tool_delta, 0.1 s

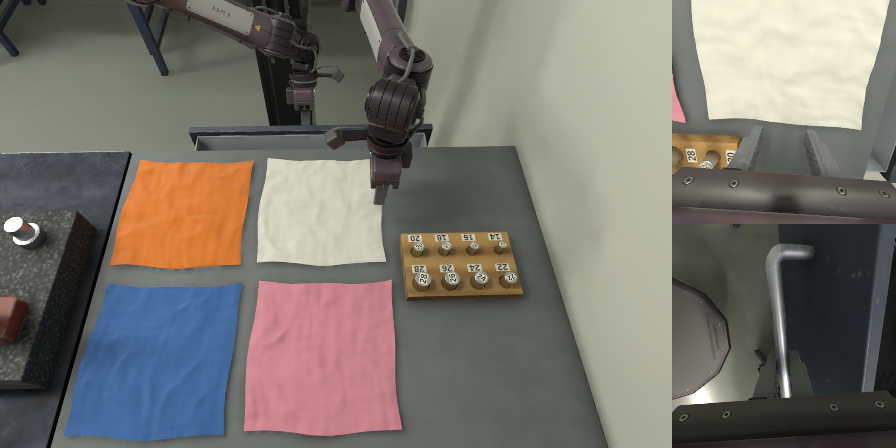R -73 820 739, 1 87 -48, 2 -48 -87, 12. L 85 643 444, 0 100 0, 1 0 100, 48. Base. Camera 1626, 1 87 49, 100 -1 0

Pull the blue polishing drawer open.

R501476486502500500488 L500501499500500500500 B500500500
